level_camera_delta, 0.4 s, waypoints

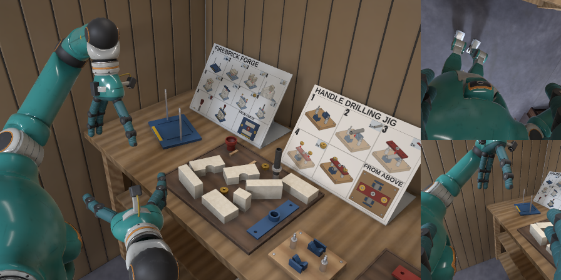R -165 533 592, -35 14 93, 94 1 35, 126, tips 0 -75 146, 12 74 147, -12 74 147. L -233 535 795, 3 95 -30, 76 -22 -61, 126, tips 0 75 145, 12 -74 147, -12 -74 147. Base. Camera 895, 0 57 82, 100 0 0

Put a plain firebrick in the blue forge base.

R500500500 L622610537542485478500
